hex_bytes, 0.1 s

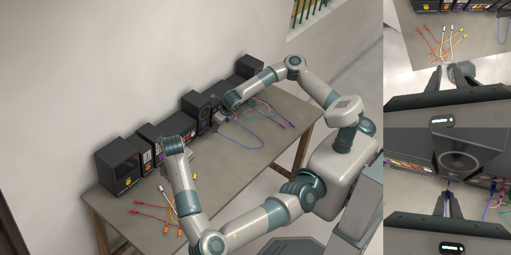R 146 1506 1574, -26 94 20, 62 0 79, 14. L -15 1268 1043, 10 96 25, 66 -25 71, 34. Base. Camera 1580, 1 69 73, 100 -2 0

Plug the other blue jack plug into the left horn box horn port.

8067FF81C80780F81FFFA8027FB802800800800BBF800800800
